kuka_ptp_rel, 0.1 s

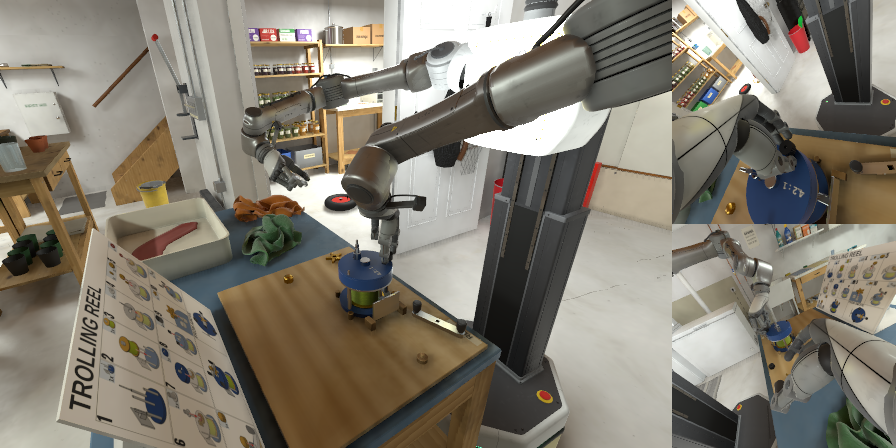R joints 54 66 -60 79 147 -81 -30, 537 -292 211, -71 41 -57, 50 87 0, 21, tips 15 24 122, 17 77 124, 7 47 80, -11 43 71. L joints 84 44 -96 107 124 -50 -75, 491 51 132, 0 1 -100, 69 72 1, 27, tips 15 -29 134, 26 -72 136, 7 -72 135, -11 -43 71. Torso joints 804. Base. Camera 852 558 498, -39 -82 -43, -89 44 -4

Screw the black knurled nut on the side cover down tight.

R: PTP_REL {A1 0.05, A2 0.00, A3 0.01, A4 -0.03, A5 0.02, A6 -0.05, A7 0.04}
L: PTP_REL {A1 1.10, A2 0.81, A3 -2.14, A4 1.68, A5 -1.57, A6 4.45, A7 4.63}
L: GRIP(17.6)
L: SET_index({index_x 0.0, index_y 1.3, index_z 0.0})
L: SET_middle({middle_x 0.0, middle_y 1.0, middle_z 0.0})
